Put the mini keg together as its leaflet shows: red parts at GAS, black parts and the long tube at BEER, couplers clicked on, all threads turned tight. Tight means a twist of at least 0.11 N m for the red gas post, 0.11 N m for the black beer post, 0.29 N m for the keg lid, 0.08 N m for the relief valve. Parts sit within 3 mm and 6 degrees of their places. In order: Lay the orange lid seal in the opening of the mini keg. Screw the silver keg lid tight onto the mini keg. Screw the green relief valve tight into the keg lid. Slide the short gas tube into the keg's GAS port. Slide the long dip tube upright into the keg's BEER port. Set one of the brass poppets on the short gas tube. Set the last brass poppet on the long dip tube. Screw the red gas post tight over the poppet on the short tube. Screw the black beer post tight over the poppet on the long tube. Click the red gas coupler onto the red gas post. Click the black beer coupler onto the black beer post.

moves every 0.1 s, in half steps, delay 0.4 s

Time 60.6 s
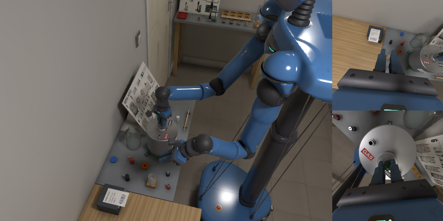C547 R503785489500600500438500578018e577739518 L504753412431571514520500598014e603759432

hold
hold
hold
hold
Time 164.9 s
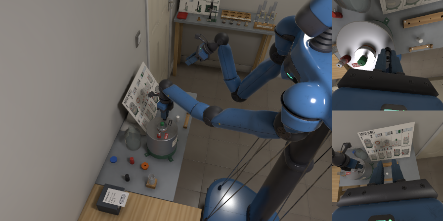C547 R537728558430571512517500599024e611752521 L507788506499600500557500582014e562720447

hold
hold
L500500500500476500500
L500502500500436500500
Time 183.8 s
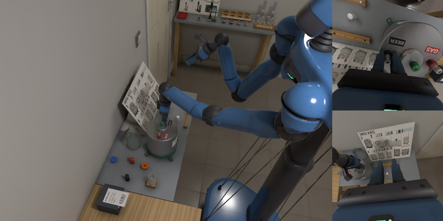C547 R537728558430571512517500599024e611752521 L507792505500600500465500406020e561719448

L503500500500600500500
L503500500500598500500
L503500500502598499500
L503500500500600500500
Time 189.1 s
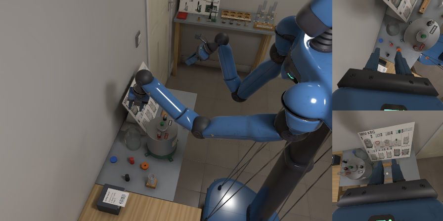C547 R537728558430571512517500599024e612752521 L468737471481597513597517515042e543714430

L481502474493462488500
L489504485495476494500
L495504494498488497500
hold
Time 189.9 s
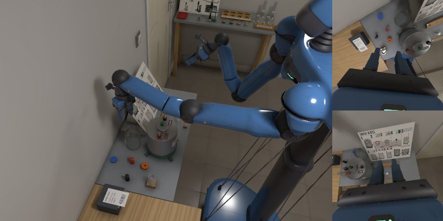C547 R537728558430571512517500599024e612752521 L460738461500600500573500568042e532692429

R500508500e500510500 L500508500e500508500
R502516499e498518501 L500516500e500518500
R500522500e498524501 L500522500e500526500
R500528500e498530501 L500528500e500530500
R500536500e500536500 L502536499e500538500
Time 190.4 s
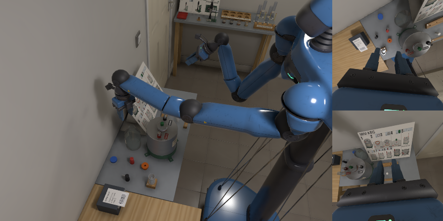C547 R537728558430571512517500599024e612753520 L460739461500600500573500568042e532693429

R500542500e503540498 L502542499e500542500
R500548500e506542495 L500548500e500542500
R502548499e506542495 L500548500e500542500
R502544499e503542498 L500544500e500542500
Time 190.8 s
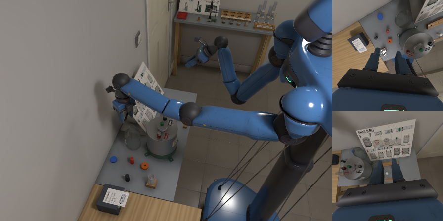C547 R537735558430571512517500599024e612760521 L460745461500600500573500568042e532700429

R500538500e500540500 L500538500e500540500
R500538500e500538500 L500536500e500540500
R502540499e500540500 L500538500e500540500
R502540499e500542500 L500540500e500542500
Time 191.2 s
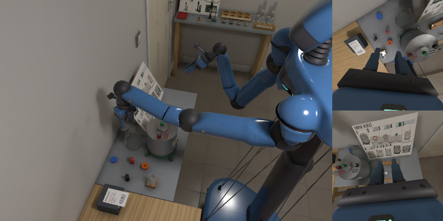C547 R537745558430571512517500599024e613770519 L460756461500600500573500568042e533709429

R500540500e500542500 L500540500e500542500
R500538500e498540501 L500538500e500540500
R500540500e500540500 L502540499e500542500
R500538500e500540500 L502538499e500540500
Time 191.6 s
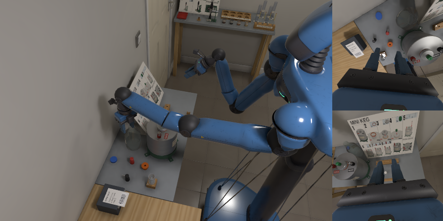C547 R537754558430571512517500599024e613779519 L460765461500600500573500568042e533719429

R502538499e500538500 L500538500e500538500
R502536499e498538501 L500536500e500538500
R501536502e498540501 L500536500e500540500
R501540502e500540500 L500540500e500542500
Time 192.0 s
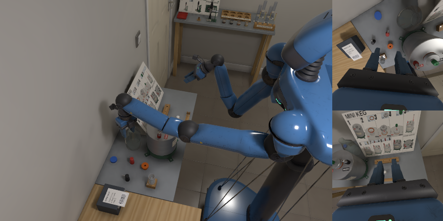C547 R537763558430571512517500599024e613788520 L460774461500600500573500568042e533728429

R500540500e500540500 L500540500e500542500
R500542500e502540499 L502542499e500542500
R502540499e502540499 L502540499e500540500
R502538499e500540500 L500536500e500538500
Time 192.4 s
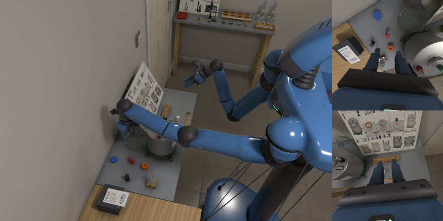C547 R537772558430571512517500599024e613797520 L460782461500600500573500568042e533736429

R500538500e498540501 L500538500e500538500
R500540500e500540500 L501542502e500542500
R500538500e498540501 L500538500e500540500
R500538500e498540501 L500536500e500540500
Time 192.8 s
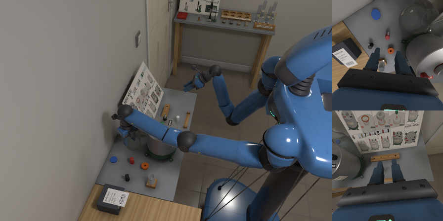C547 R537781558430571512517500599024e613806520 L460792461500600500573500568042e533745429

R502540499e502540499 L502540499e500542500
R502540499e502540499 L502542499e500542500
R500538500e498540501 L500538500e500538500
R500540500e500540500 L500538500e500540500
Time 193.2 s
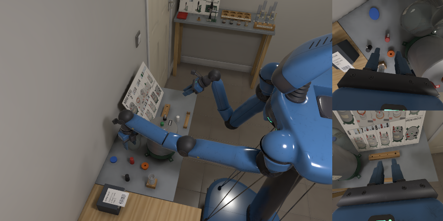C547 R537790558430571512517500599024e612815520 L460801461500600500573500568042e533754429

R500540500e500540500 L500538500e500540500
R500540500e500540500 L500540500e500540500
R500538500e500540500 L500540500e500540500
R502538499e498538501 L502538499e500540500
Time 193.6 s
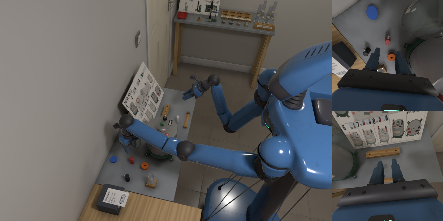C547 R537799558430571512517500599024e613824520 L460810461500600500573500568042e533764429

R502532499e495538504 L502532499e500538500
R500526500e492536509 L500526500e498536501
R500520500e495526506 L500520500e498524501
R500512500e498514501 L500512500e500514500
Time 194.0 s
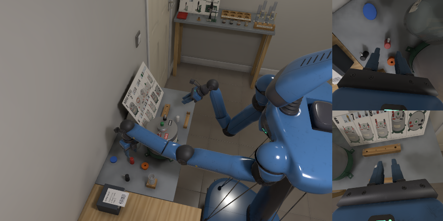C547 R537808558430571512517500599024e613833520 L460819461500600500573500568042e533773429

hold
L502502499
hold
hold
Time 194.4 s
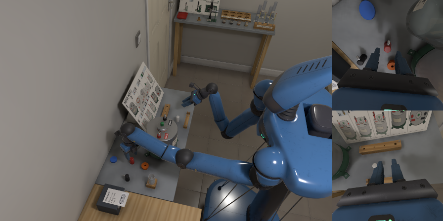C547 R537814558430571512517500599024e611839521 L460824461500600500573500568042e532778429

hold
L501522502
L503542500
L502544499498502501500
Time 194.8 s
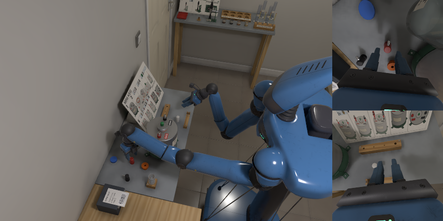C547 R537814558430571512517500599024e611839521 L460824461500600500573500568042e532778429

L500536500
L500532500500500500500
L500524500
L500510500
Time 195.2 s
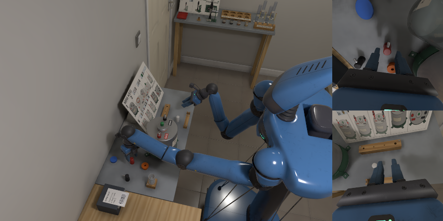C547 R537814558430571512517500599024e611839521 L461831461500600500573500568042e533781429

hold
hold
hold
L500500500500500500460
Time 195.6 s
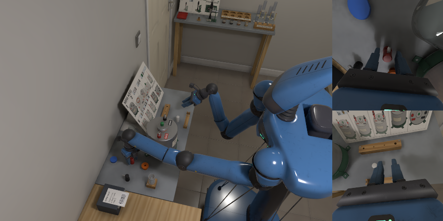C547 R537814558430571512517500599024e611839521 L460837461500600500574500568042e533782429

L500500500500500500460
L500498500500500500460
hold
L500500500500500500463
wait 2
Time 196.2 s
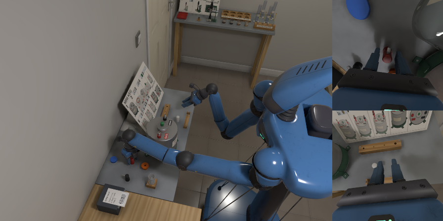C547 R537814558430571512517500599024e611839521 L460837461500600500574500568037e533782429

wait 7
R500498500 L500500500
R500492500e500494500 L500494500e500496500
R500486500e502486499 L500486500e500488500
R502478499e502478499 L500478500e500478500
R502472499e502472499 L502470499e500472500
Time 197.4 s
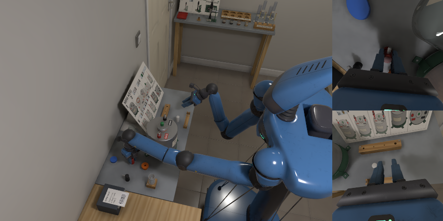C547 R537814558430571512517500599024e611839521 L460837461500600500574500568022e533781429

R500464500e502464499 L500464500e500466500
R500458500e500460500 L500458500e500460500
R500454500e497458502 L500452500e500460500
R502450499e495458506 L500450500e500460500
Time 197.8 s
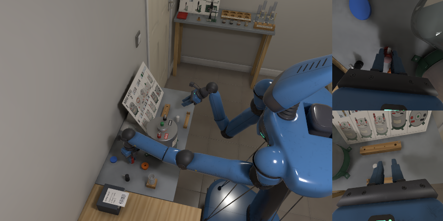C547 R537810558430571512517500599024e611834521 L460833461500600500574500568022e533777429

R503456500e497460502 L502456499e500460500
R501458502e498460501 L502458499e500462500
R500460500e500460500 L500460500e500462500
R500462500e502462499 L500464500e500462500
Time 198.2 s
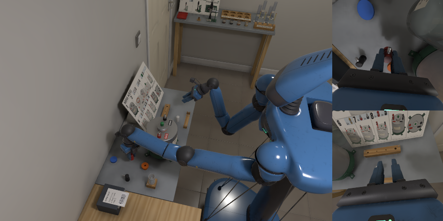C547 R537801558430571512517500599024e610825522 L460823461500600500574500568022e533768429

R500462500e502462499 L500462500e500462500
R500462500e502462499 L500462500e500462500
R500460500e500462500 L500460500e500462500
R502460499e500462500 L503460500e500464500
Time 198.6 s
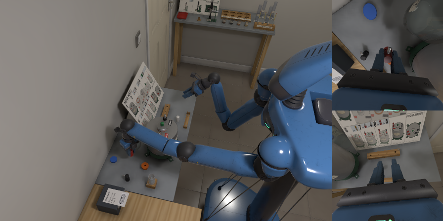C547 R537791558430571512517500599024e610816522 L460814461500600500574500568022e533759429

R502462499e502462499 L502460499e500464500
R500462500e502462499 L500462500e500462500
R500462500e502462499 L500462500e500460500
R500460500e500460500 L500458500e500460500
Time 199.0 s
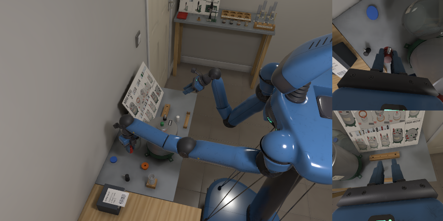C547 R537782558430571512517500599024e610807522 L460805461500600500574500568022e533751429

R500460500e500460500 L500458500e500462500
R502460499e500460500 L500460500e500462500
R502460499e502462499 L502462499e500462500
R500462500e502460499 L502462499e500462500
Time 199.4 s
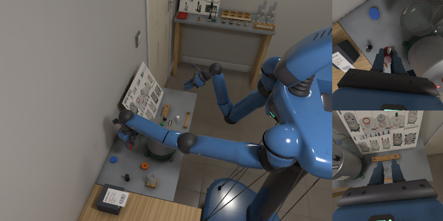C547 R537774558430571512517500599024e610798522 L460797461500600500574500568022e533742429

R500460500e500460500 L500460500e500462500
R500460500e500460500 L500460500e500460500
R500458500e500460500 L500458500e500460500
R502460499e502460499 L500460500e500462500
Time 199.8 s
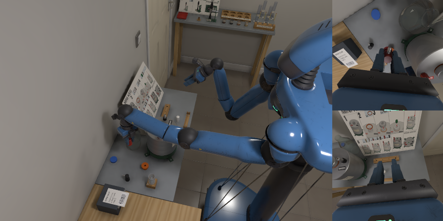C547 R537765558430571512517500599024e610790522 L460788461500600500574500568022e533733429

R502460499e500460500 L500460500e500462500
R500462500e502462499 L502462499e500462500
R500460500e500460500 L502458499e500462500
R500460500e500460500 L500460500e500460500
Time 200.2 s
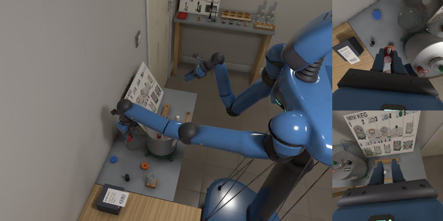C547 R537756558430571512517500599024e610781522 L460779461500600500574500568022e533724429

R502462499e502462499 L500462500e500460500
R502462499e502462499 L501460502e500462500
R500460500e500462500 L501460502e500462500
R501460502e500460500 L502462499e500462500
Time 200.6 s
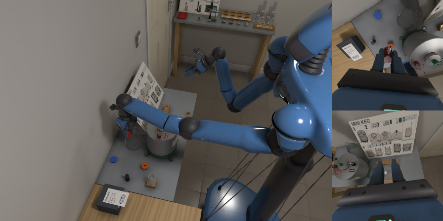C547 R537747558430571512517500599024e610772522 L460770461500600500574500568022e533715429

R501458502e500458500 L502458499e500460500
R502460499e502460499 L500458500e500460500
R502464499e503462498 L500464500e500462500
R500472500e507466492 L500472500e500464500
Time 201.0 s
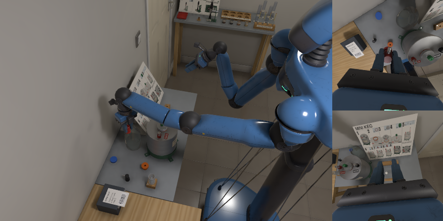C547 R537739558430571512517500599024e610763522 L460761461500600500574500568022e533707429

R500478500e507472492 L500478500e500472500
R502486499e503484498 L500484500e500484500
Re500494500 Le500496500
hold
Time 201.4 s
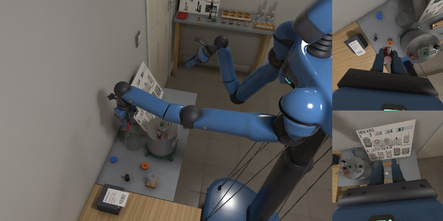C547 R537730558430571512517500599024e611755521 L460753461500600500574500568022e533698429

hold
L508494504503512508500
L519492509507524512500
L527494510508528514500
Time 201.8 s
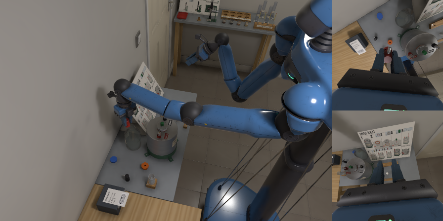C547 R538728558430571512517500599024e612753521 L461751461500600500574500568022e533696429

R502496499 L528492511507536520500
L535496514506550528500
L540500518505562534500
L543504518500572537500
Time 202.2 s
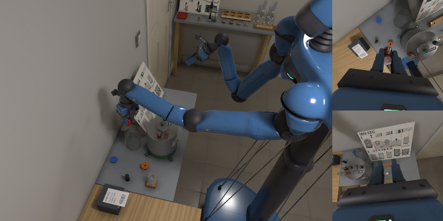C547 R537728558430571512517500599024e612753521 L463750463492600504582504556022e539709427

L543510518494578539500
L540516518486578538500
L539522516478578534500
L539530513472580526500
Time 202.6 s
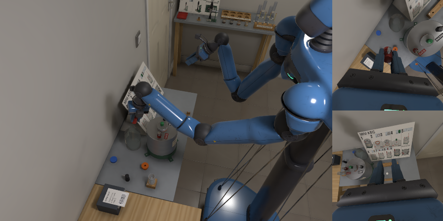C547 R537728558430571512517500599024e611753521 L472750467472595516595526514022e552729424

L538534512465580516500
L537538510462580506500
L538540507460580497500
L539540506461578487500
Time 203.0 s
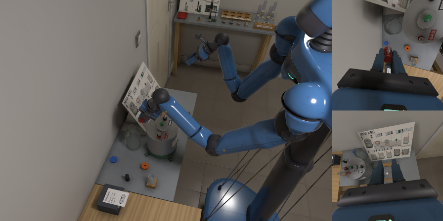C547 R537728558430571512517500599024e611753521 L481755470460589523576546453022e565740421

L541540505461576481500
L541540505469568478500
L538538504475560476500
L532532504482548479500
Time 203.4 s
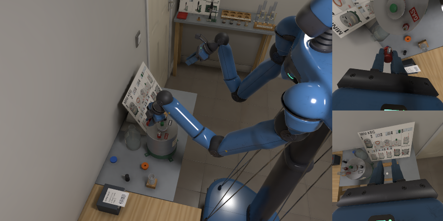C547 R537728558430571512517500599024e611753521 L490764472474595516532524408022e566740423

L527526503488536484500
L517520503493520490500
L508516501498508497500
hold
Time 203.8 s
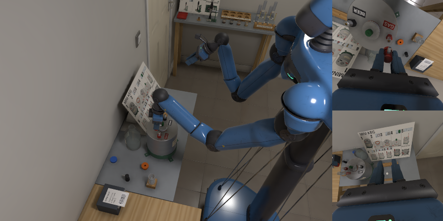C547 R537728558430571512517500599024e611753521 L498772473496600503488503401022e563736427

L502502499
hold
hold
hold
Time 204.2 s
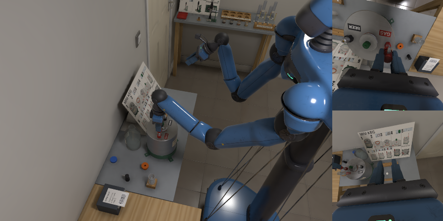C547 R537728558430571512517500599024e611753521 L500776473500600500478500402022e563736428

hold
L500498500
L500496500
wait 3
L500502500
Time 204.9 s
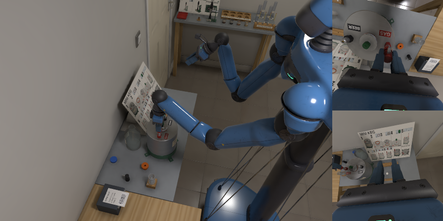C547 R537728558430571512517500599024e611753521 L500776473500600500478500402022e563736428

L502506499
L502510499
L500510500
L500510500
L502510499
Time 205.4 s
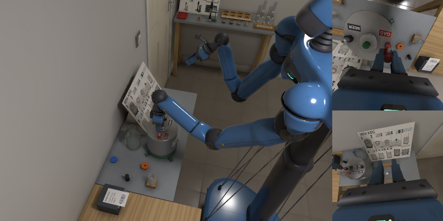C547 R537728558430571512517500599024e611753521 L500777473500600500478500402022e563736428

L502510499
L500510500
L502512499
L503510500
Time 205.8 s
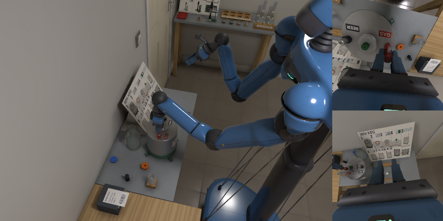C547 R537728558430571512517500599024e611753521 L500779473500600500478500402022e564737428

L503510500
L502510499
L502510499
L502510499
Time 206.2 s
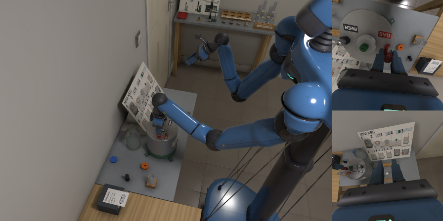C547 R537728558430571512517500599024e611753521 L500781473500600501478500402022e564737427

L502510499
L503510500
R500500500 L503514500
L502518499499500498500
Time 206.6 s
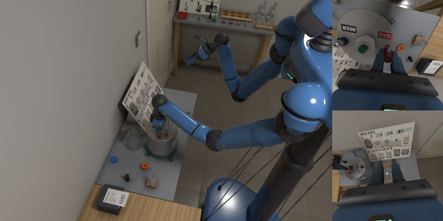C547 R537728558430571512517500599024e611753521 L500784473500600501478500402022e565737427

L502520499
hold
L498502501500500500500
L500502500
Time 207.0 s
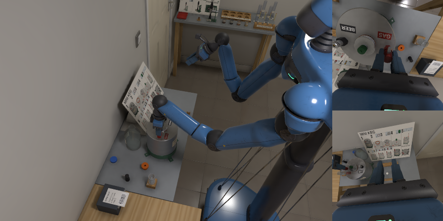C547 R538728558430571512517500599024e611753521 L500784473499600500479500402022e564737427

hold
L500502500500500500500
hold
hold
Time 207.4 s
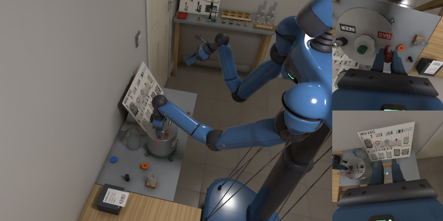C547 R537728558430571512517500599024e611753521 L500784473499600500479500402022e564737427

L504500499499500498500
L506498498
hold
hold
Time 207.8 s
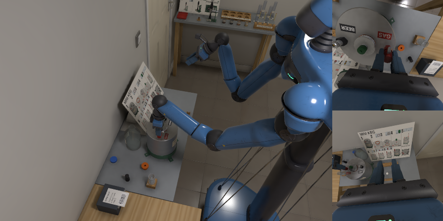C547 R537728558430571512517500599024e611753521 L500784473499600500479500402022e564737427

hold
L506498498499500498520
hold
hold
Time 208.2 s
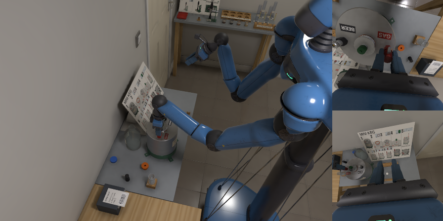C547 R537728558430571512517500599024e611753521 L500784473499600500479500402022e565738427

hold
hold
hold
L498492501500502500500
L496462501502506503500
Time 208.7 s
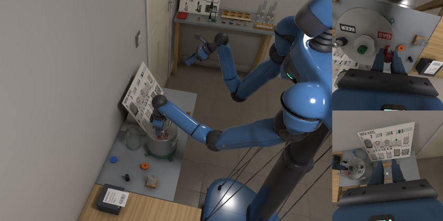C547 R537728558430571512517500599024e611753521 L500784473500600500479500402033e565738427

L493432498504516509500
L473434483505544526500
L451452467506570545500
L442472458501580552500
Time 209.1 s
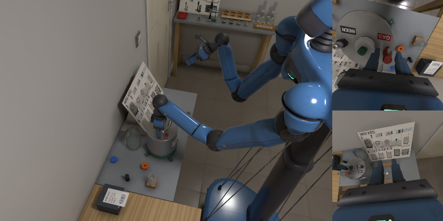C547 R537728558430571512517500599024e611753521 L501782473500600500477500403042e565737427

L440486455495582554500
L439496458485582553500
L443502460475580553500
L446508460466578548500
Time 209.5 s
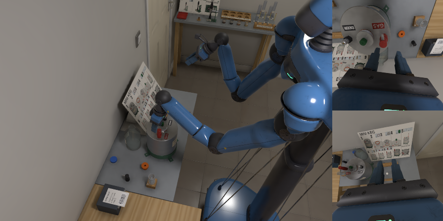C547 R537728558430571512517501599024e611753521 L493770469477597509442493419042e569743421

L450514460458578541500
L456520460450578534500
L459526461445576526500
L460534460439576515500
